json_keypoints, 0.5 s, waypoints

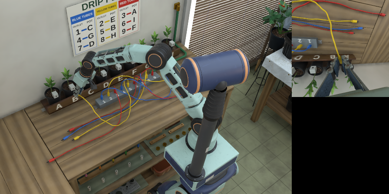R 635 332 191, 30 19 -93, -36 93 8, 12. Base. Camera -536 780 1486, 54 -41 -73, -58 -82 4
{"arm": {"points": [598.6, 309.1, 303.2, 640.9, 317.4, 190.1, 629.3, 347.5, 192.6]}, "base": [0.0, 0.0, 0.000]}

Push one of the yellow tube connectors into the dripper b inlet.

{"arm": {"points": [632.6, 307.5, 255.9, 674.9, 310.4, 143.1, 673.8, 330.3, 145.1]}, "base": [0.2, 0.0, 0.000]}
